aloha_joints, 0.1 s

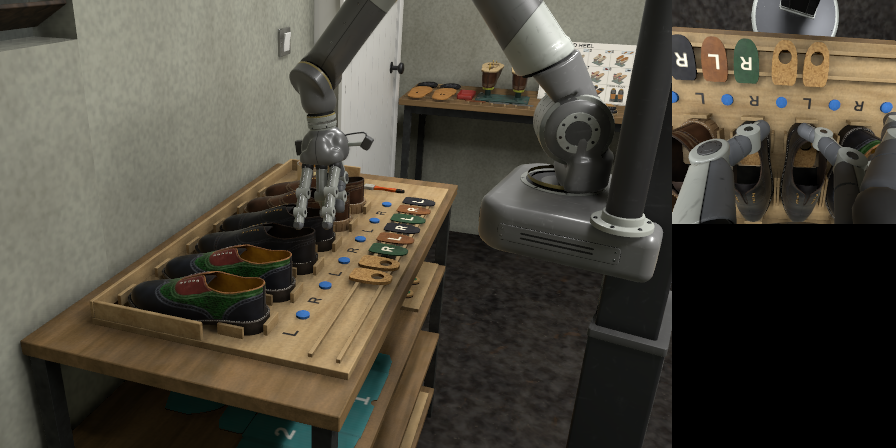R joints -20 30 -17 113 -5 56 -120, 509 42 142, -16 -3 -99, -20 98 0, 37, tips 0 -31 176, 30 125 157, 0 29 178, -30 125 157. Torso joints 852. Base. Camera -135 1151 641, 46 -80 -39, -86 -50 2
[-0.354, 0.518, -0.304, 1.974, -0.082, 0.979, -2.086, 0.24, 0.000, -0.031, 0.176, 0.030, 0.125, 0.157, 0.000, 0.029, 0.178, -0.030, 0.125, 0.157, 0.852, 0.000, 0.000, 0.000]

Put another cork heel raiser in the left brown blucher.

[-0.395, 0.622, -0.275, 1.915, -0.157, 1.180, -2.072, 0.25, 0.000, -0.031, 0.176, 0.030, 0.125, 0.156, 0.000, 0.029, 0.178, -0.030, 0.125, 0.157, 0.852, 0.000, 0.000, 0.000]
